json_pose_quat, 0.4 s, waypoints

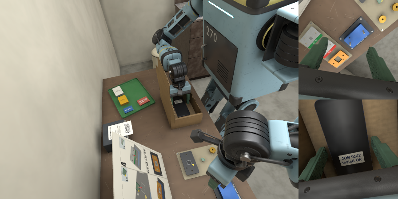R 242 5 821, -1 17 -98, 100 -2 -1, 78. L 279 444 1025, 0 1 -100, -86 -51 0, 70. Base. Camera 449 552 1505, -5 -67 -74, -97 20 -11
{"right": {"position": [0.242, 0.005, 0.821], "rotation": [0.066, -0.712, -0.697, -0.058], "gripper": 0.078}, "left": {"position": [0.279, 0.444, 1.025], "rotation": [0.003, -0.868, 0.497, 0.005], "gripper": 0.070}, "base": [0.000, 0.000, 0.000]}

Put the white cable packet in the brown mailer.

{"right": {"position": [0.222, -0.006, 0.971], "rotation": [0.067, -0.852, -0.517, -0.043]}}
